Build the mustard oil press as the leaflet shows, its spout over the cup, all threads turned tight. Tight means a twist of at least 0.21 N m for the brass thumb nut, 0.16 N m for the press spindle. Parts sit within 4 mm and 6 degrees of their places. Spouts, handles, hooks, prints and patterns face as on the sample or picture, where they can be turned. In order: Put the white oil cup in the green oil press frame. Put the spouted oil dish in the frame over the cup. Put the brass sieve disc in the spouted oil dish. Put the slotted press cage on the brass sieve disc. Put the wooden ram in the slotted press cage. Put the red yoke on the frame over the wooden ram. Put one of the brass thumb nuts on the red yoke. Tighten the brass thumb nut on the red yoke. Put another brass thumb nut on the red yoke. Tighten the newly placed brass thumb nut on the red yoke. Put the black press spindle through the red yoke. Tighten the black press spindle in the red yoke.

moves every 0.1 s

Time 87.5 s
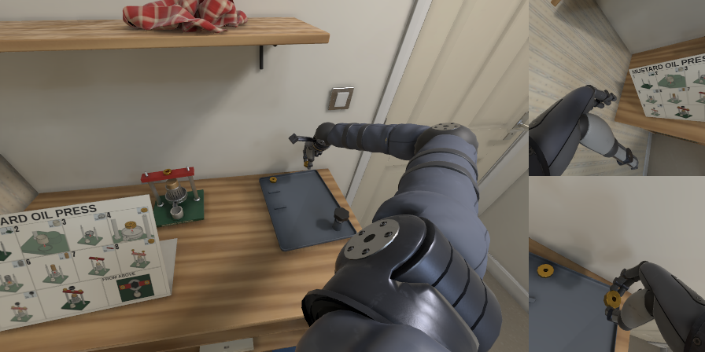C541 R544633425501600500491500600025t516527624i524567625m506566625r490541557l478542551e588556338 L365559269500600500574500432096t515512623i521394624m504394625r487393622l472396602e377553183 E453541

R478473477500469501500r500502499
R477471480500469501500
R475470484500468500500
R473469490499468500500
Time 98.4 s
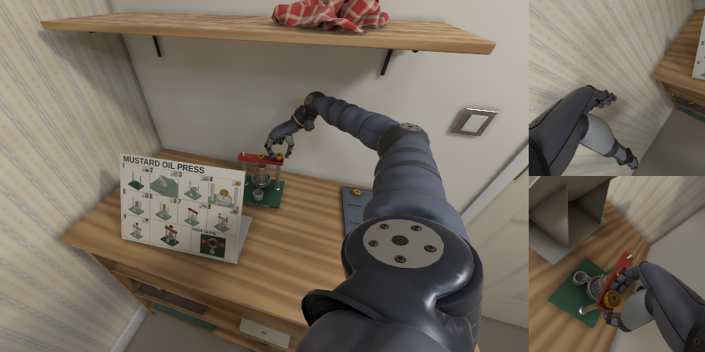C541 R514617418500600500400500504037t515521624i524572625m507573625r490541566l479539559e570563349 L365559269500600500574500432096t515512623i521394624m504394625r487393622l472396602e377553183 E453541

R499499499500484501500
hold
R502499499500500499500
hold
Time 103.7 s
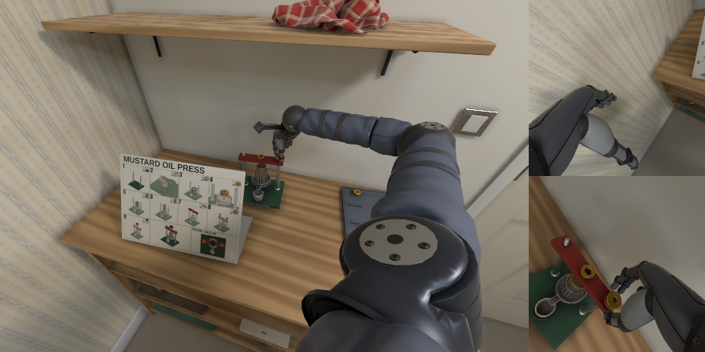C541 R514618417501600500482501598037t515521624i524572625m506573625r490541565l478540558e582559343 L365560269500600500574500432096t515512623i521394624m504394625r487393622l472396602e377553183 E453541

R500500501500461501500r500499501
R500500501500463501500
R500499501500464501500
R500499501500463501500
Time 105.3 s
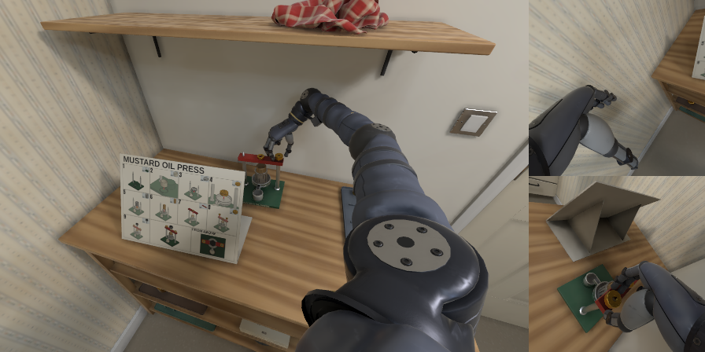C541 R514618418500600500403500477037t515521624i524572625m506573625r490540566l479540559e560565353 L365559269500600500574500432096t515512623i521394624m504394625r487393622l472396602e377553183 E453541

R499500499
R499499499500501500500t500505500i500496500m500495500
Rt500499500i500496500m500495500
R500500500500502500500t500501500i500501500m500501500
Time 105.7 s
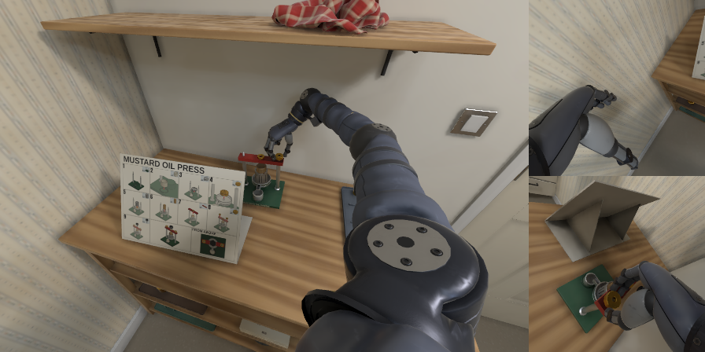C541 R514618418500600500402500478029t515524624i524568625m506567625r490540566l479540559e560565353 L365560269500600500574500432096t515512623i521394624m504394625r487393622l472396602e377553183 E453541

R500500500500504500500t500508498i500498499m500498499r500500499l500500499
R500500499500509500500t501516496i499494498m500494497r500500497l500500497
R500499499500516500500m500494498
R500499500500527500500t502514496r500500497l501500497
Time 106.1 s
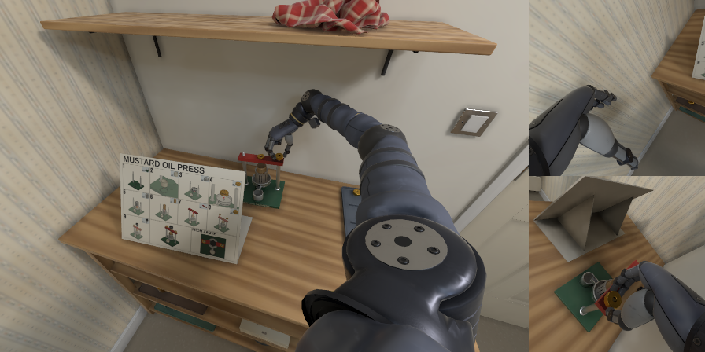C541 R514618417501600500400501491025t514526624i523567625m506566624r490540563l479540557e566565350 L365560269500600500574500432096t515512623i521394624m504394625r487393622l472396602e377553183 E453541

R500499500501538500500t503516496i499494499m500494498r500500497
R500499500501544500500t503517496i499493499l501501498
R500499499500542500500t503518495i499491498m500493498r500500497l500500498
R499500500500539501500t503518495m499492497l500500498
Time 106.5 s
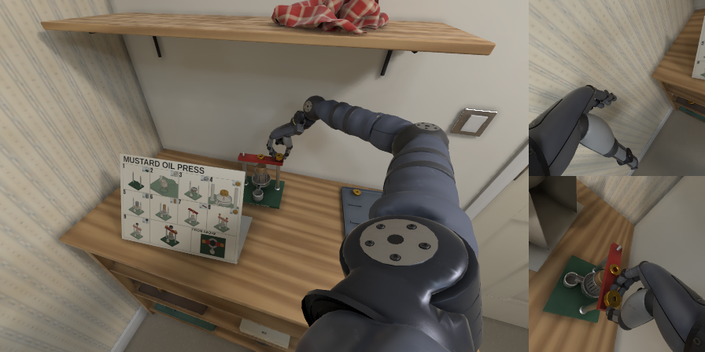C541 R514618417501600500412501547024t514527624i524567625m506566625r490540560l479540554e580560344 L365559269500600500574500432096t515512623i521394624m504394625r487393622l472396602e377553183 E453541

R499500500500537501500t503520494i499489497m499490497r500501497l500500498
R499500500500537500500t504523493i498489497l500501498
R498500500500537500500t504524492i498488496m500490496
R499500500500538500500r500501499l500501499
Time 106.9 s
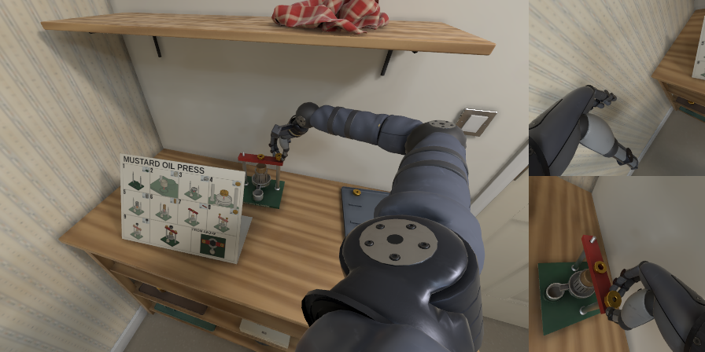C541 R514618417500600500448501585023t514527624i524566625m505565625r490541558l479541552e584558342 L365559269500600500574500432096t515512623i521394624m504394625r487393622l472396602e377553183 E453541

R499500501500542500500i498489497l500501499
R499499501500547500500
R499499501500552500500r499501499e472510517
R499500501500556499500
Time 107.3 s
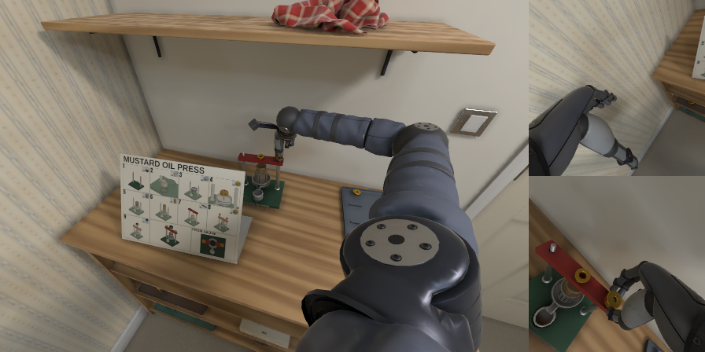C541 R514618417499600500511500599023t514527624i524566625m506565624r490542557l478542551e577561346 L365559269500600500574500432096t515512623i521394624m504394625r487393622l472396602e377553183 E453541

R499500501500558499500
R499500501500558499500
R499500501499558499500
R500500501499558499500t507524492r500501499e441509515
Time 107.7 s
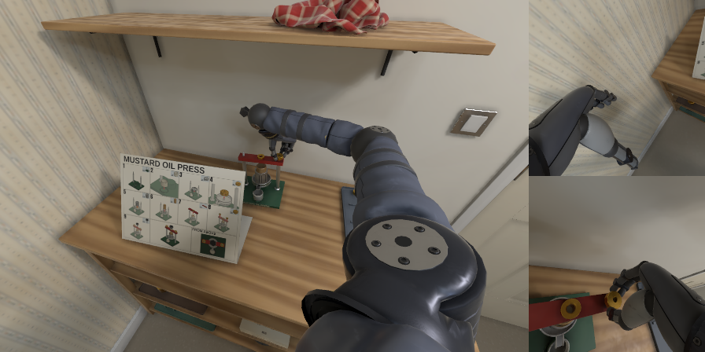C540 R514618418499600501581500559023t512527624i523565625m506565624r490542556l478542551e558567353 L365559269500600500574500432096t515512623i521394624m504394625r487393622l472396602e377553183 E453541

R500500500499544499500
R500500500499521499500
R500500500499506500500
Rt507523493
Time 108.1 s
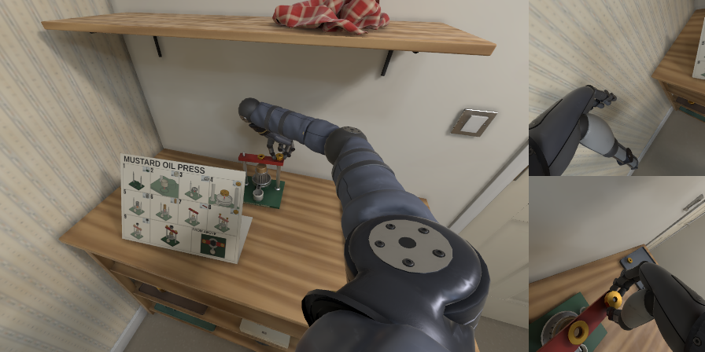C541 R514618417500600501597500523023t513527624i523566625m506565625r490543556l478542551e547569355 L365560269500600500574500432096t515512623i521394624m504394625r487393622l472396602e377553183 E453541

R500500500500500500500
hold
hold
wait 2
R500500501t504513497i499494498m500495498
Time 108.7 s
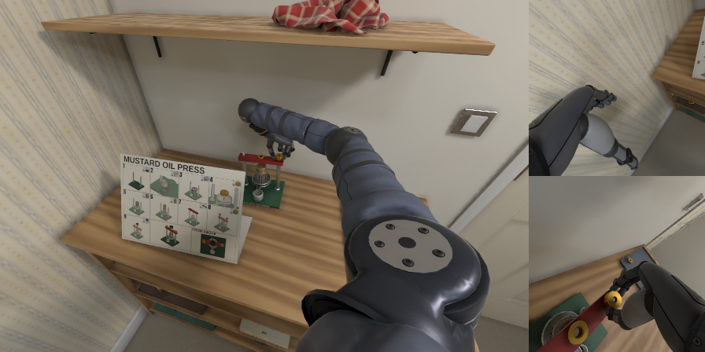C541 R514618417500600501597499523023t514527624i523566625m506565624r490543556l478542551e547569355 L365560269500600500574500432096t515512623i521394624m504394625r487393622l472396602e377553183 E453541

R500500501498498500500t500501500i500499500m500499500
R500500501498494500500t500499500i500501500m500501500
R500500501499488500500t500498500i500503500m500503500
R500500501499472500500t501497500i500504500m500504500
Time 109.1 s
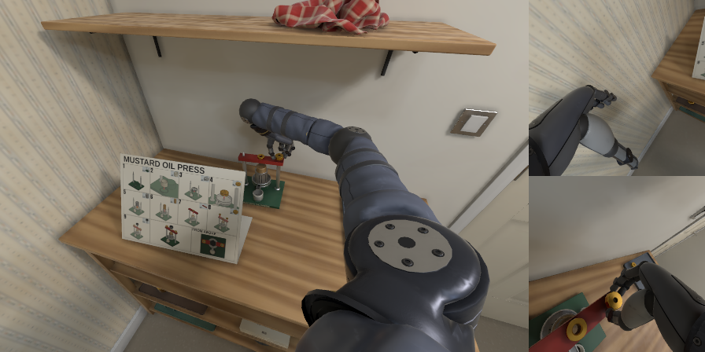C541 R514618418500600501593500537029t513524624i523568625m505568625r490543556l478542551e549568355 L365560269500600500574500432096t515512623i521394624m504394625r487393622l472396602e377553183 E453541

R500500500499457500500t501495500i500505500m500505500r500499502l500499501
R501500499499450500500t501496500r500499504l500498504
R501500498500449500500t501498500m501502500r500497504l501497504
R501500499500448500500i500501500r500499505l501499505
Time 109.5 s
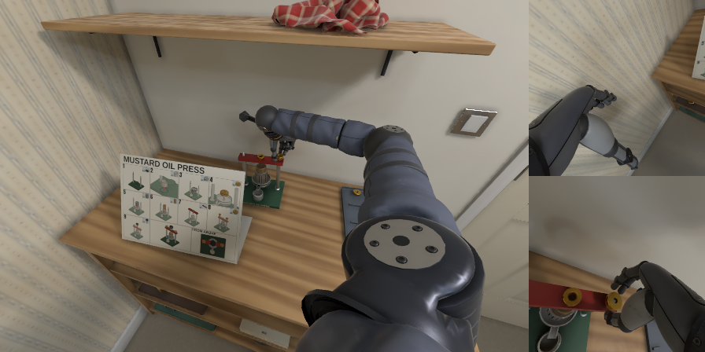C541 R514618418501600501545499589037t514520624i523572625m506572625r490540560l478539555e567565350 L365560269500600500574500432096t515512623i521394624m504394625r487393622l472396602e377553183 E453541

R500500499499448500500
R500500500499448501500r500500502l500500503
R500500500499449501500r500500502
R501499501500455501500r500500502l500500502
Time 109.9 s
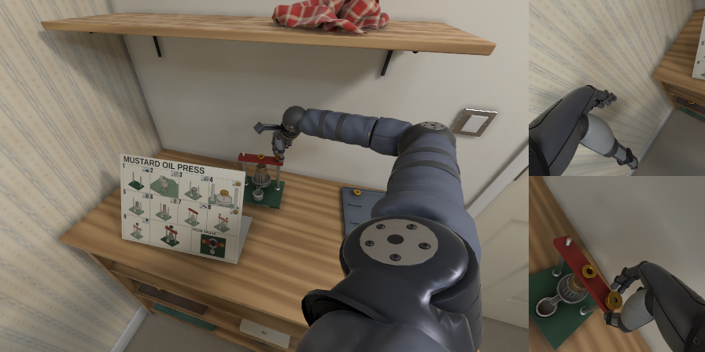C541 R514618417501600499481501598037t515520624i524573625m506572625r490540563l478539558e581560343 L365560269500600500574500432096t515512623i521394624m504394625r487393622l472396602e377553183 E453541

R501499501500460501500r500500502
R501499501500463501500r500500502
R500499501500464501500
R500500501500464501500
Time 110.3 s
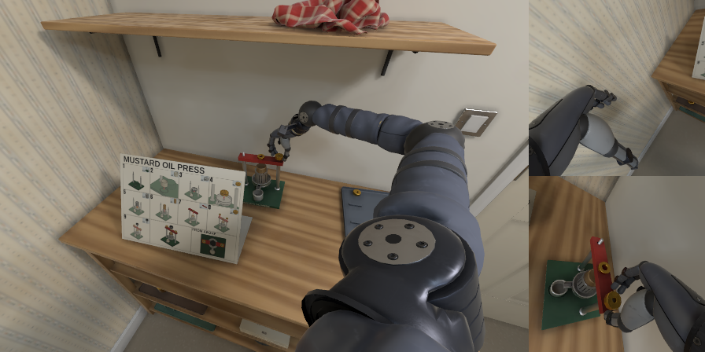C541 R514618417500600500427500568037t515520624i524573625m506572625r490540566l478539559e583558342 L365560269500600500574500432096t515512623i521394624m504394625r487393622l472396602e377553183 E453541

R500500500500463500500
R500500500500460500500e481507512
R500500500500457500500
R499499500500454500500
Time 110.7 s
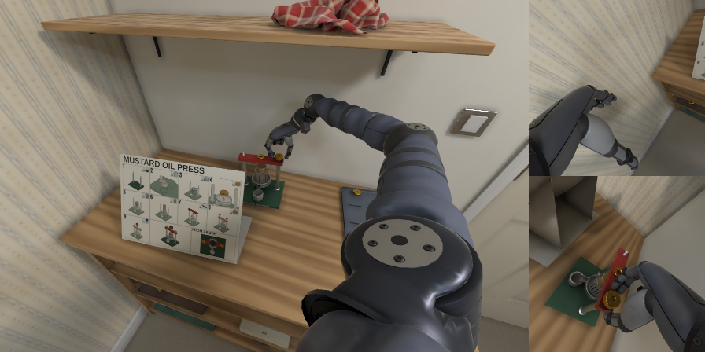C541 R514618418500600500401500516037t515520624i524573625m506572625r490540566l478539559e575562346 L365560269500600500574500432096t515512623i521394624m504394625r487393622l472396602e377553183 E453541

R499501499500453500500
R499500499500467500500
R499500499500486500500
hold
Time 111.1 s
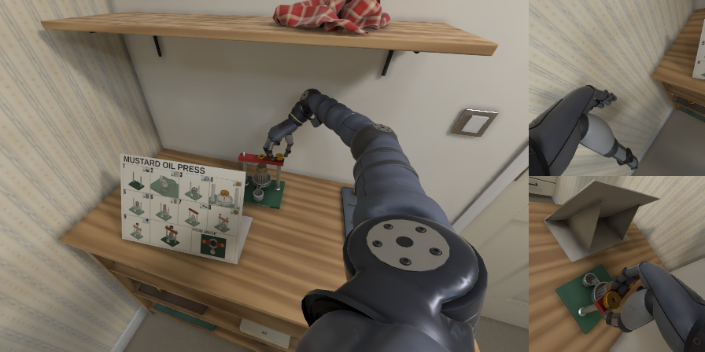C541 R514618417500600500403500478037t515520624i524573625m506572625r490540566l478539559e561565352 L365560269500600500574500432096t515512623i521394624m504394625r487393622l472396602e378553183 E453541

hold
hold
hold
Rt500505500i500496500m500496500
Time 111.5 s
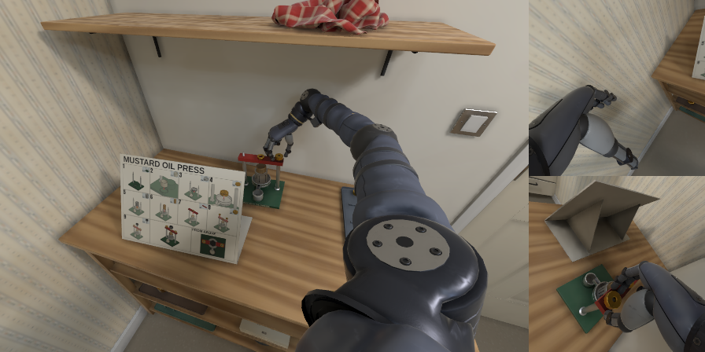C541 R514618417500600500402500478037t515520624i524573625m506572625r490540566l478539559e561565352 L365560269500600500574500432096t515512623i521394624m504394625r487393622l472396602e377553183 E453541

hold
Rt500505500i500496500m500496500
R501499499500501500500t500504500i500496500m500496500
R500499500500503500500t500499500i500496500m500496500
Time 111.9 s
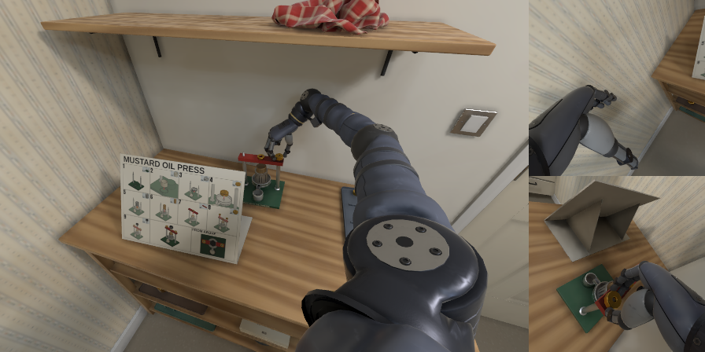C541 R514618417500600500402500479027t515525625i524567625m506567625r490540566l478539559e561565352 L365560269500600500574500432096t515512623i521394624m504394625r487393622l472396602e377553183 E453541

R499500500500506500500t501506498i500498499m500498499
R500500500500512500500t502516495i499495498m500495497r500500497l501500498
R500500500500521500500t503526492i499491497m499492496
R500499500500533500500i499490497m499491497r500500497l501500497
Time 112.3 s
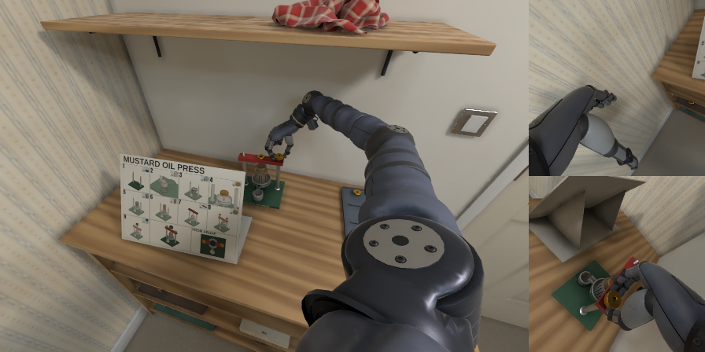C541 R514618417501600500400501503024t515527624i524566625m506565624r490540563l479539558e568565350 L365560269500600500574500432096t515512623i521394624m504394625r487393622l472396602e377553183 E453541

R500499500500542500500i498489497r500500497
R500499500501544500500m500491497l501500498
R499499500501541500500r500500497l500500498
R499500500500538501500i498488497l500500498
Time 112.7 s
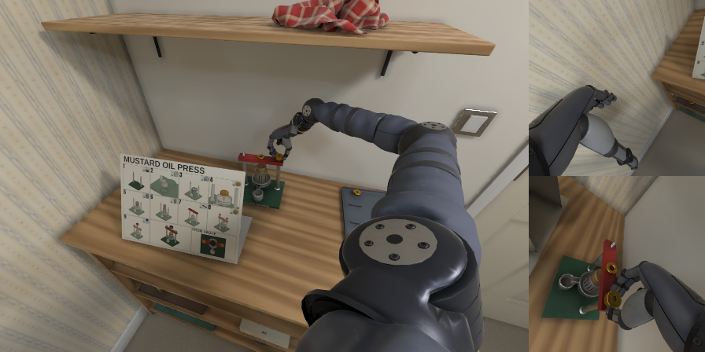C541 R514618417501600500416501554023t515528624i524567625m506565624r490540561l479539555e581559343 L365560269500600500574500432096t515512623i521394624m504394625r487393622l472396602e377553183 E453541

R499500500500537501500r500501497l500500498
R499500500500537500500
R499500501500537500500r500501498l500501498
R499500501500540500500
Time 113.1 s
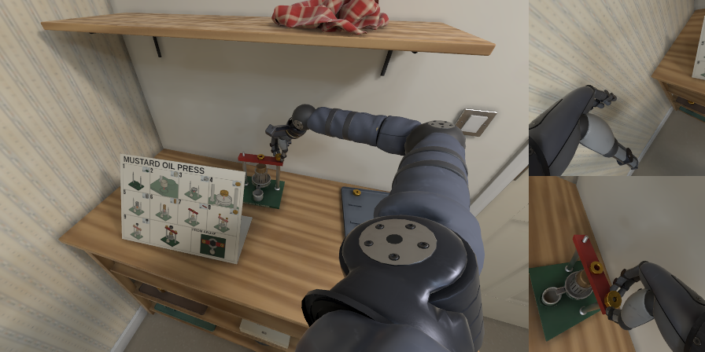C541 R514618417500600500461500592023t514528624i523566625m506565624r490541557l479540552e583558342 L365560269500600500574500432096t515512623i521394624m504394625r487393622l472396602e377553183 E453541

R499500501500545500500
R499500501500549500500r499501499l500501499e478509514
R499500501500554500500
R499500502500557499500
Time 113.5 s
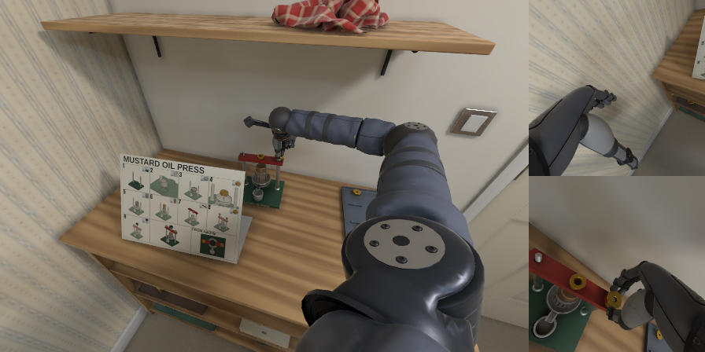C541 R514618417499600500532500595023t514527624i523566625m506565624r490542556l478541551e575562347 L365559269500600500574500432096t515512623i521394624m504394625r487393622l472396602e377553183 E453541

R499500502500558499500t504524492r500501499l500501499
R500500501500558499500e448512518
R500500501499558499500
R500500501499553499500
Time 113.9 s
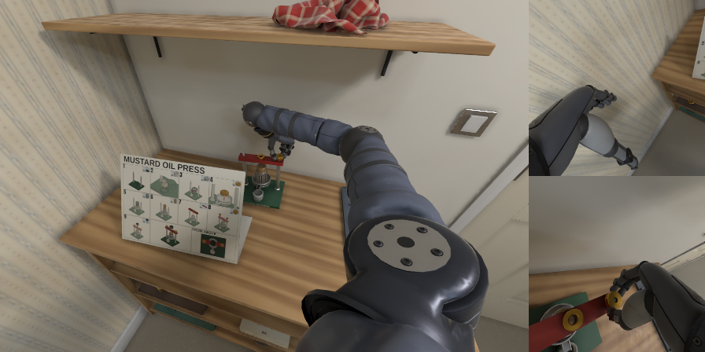C541 R514618418500600501591500541023t512528624i523565625m506566624r490543556l478542551e555567354 L365560269500600500574500432096t515512623i521394624m504394625r487393622l472396602e377553183 E453541

R500500500499533499500
Rt507523493i499490497
hold
hold
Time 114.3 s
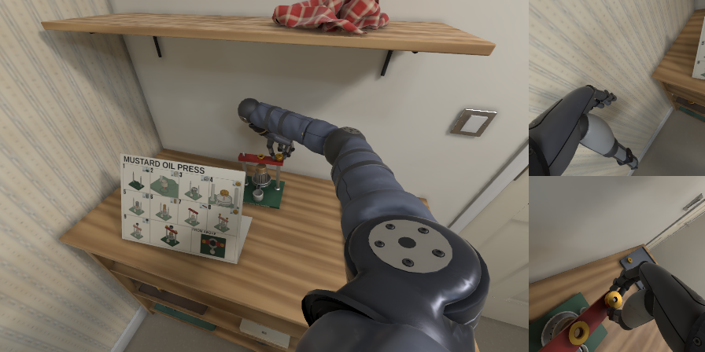C541 R514618418501600501597499523023t513528624i524566625m506566624r490543556l478542551e546569355 L365560269500600500574500432096t515512623i521394624m504394625r487393622l472396602e377553183 E453541

R500500500500500500500
hold
hold
Rt507522493
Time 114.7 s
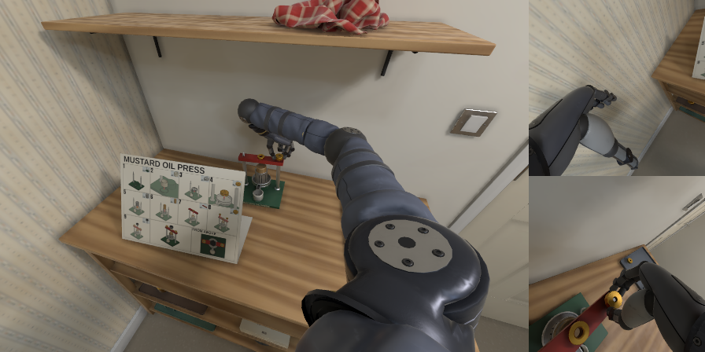C541 R514618417501600502597499523023t513528624i524566625m506566625r490543556l478542551e547569355 L365560269500600500574500432096t515512623i521394624m504394625r487393622l472396602e377553183 E453541

Rt506518494i498492497m500492497
Rt502507498i499497499m500497499
R500500501498499500500t499499500i500501500m500501500
R500500501498495500500t499498500i501502500m500502500
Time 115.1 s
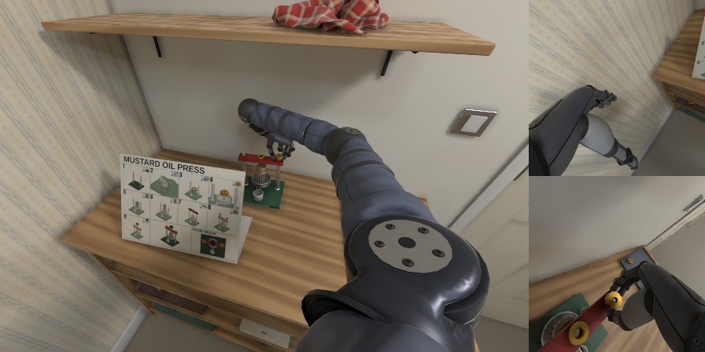C541 R514618418501600501597499525026t512526624i524567625m506567625r490543556l478542551e547569355 L365560269500600500574500432096t515512623i521394624m504394625r487393622l472396602e377553183 E453541

R500500500499489500500t500498500i500503500m500503500
R500500500499474500500t501497500i500504500m500504500
R501500500499458501500t502495500i500504500m500505500r500498503l500499501
R501500499499450501500t502496500r500498506l501498505
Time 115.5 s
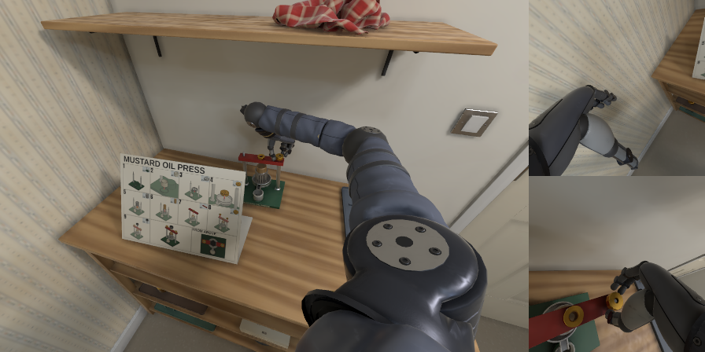C541 R514618418500600500576500565035t514521624i524571625m506572625r490541557l478541551e557568353 L365560269500600500574500432096t515512623i521394624m504394625r487393622l472396602e377553183 E453541

R501500498500448500500t501498500r500499504l501498504
R500499499500448500500t501500500r500501505l501498505
R500499500499448500500r500500505l500499504
R500500500499448500500l500500504
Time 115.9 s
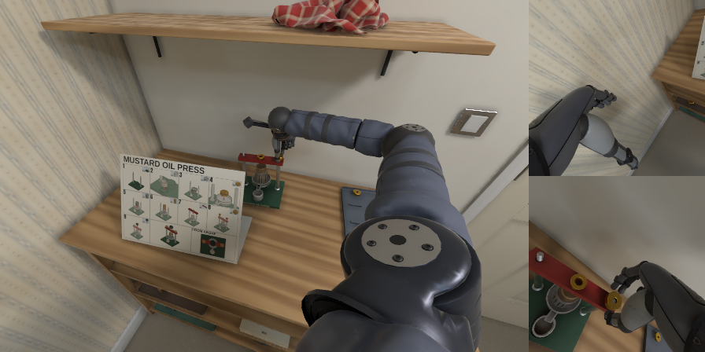C541 R514618417501600500511500599037t515521624i524572625m506573625r490541564l478539558e575563347 L365560269500600500574500432096t515512623i521394624m504394625r487393622l472396602e377553183 E453541

R501500500500449501500r500499503
R501499500500454501500l501500501
R501499501500460501500
R500500501500463501500
